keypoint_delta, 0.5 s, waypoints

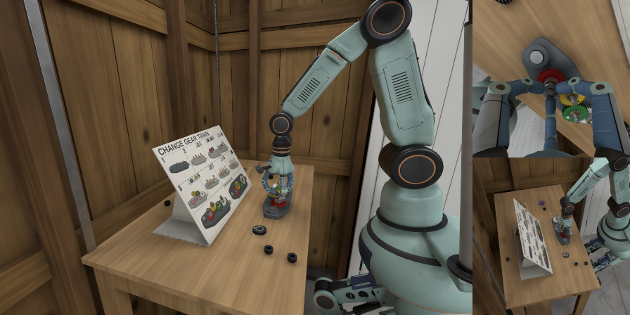R 142 352 699, 0 100 0, -6 0 100, 20, tips 0 -19 133, 15 8 133, -15 8 133. Base. Camera 404, -1 29 96, 100 2 0

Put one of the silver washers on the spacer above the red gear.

R500509500499500515500500485t500506497i494496496m506496496 B500500500
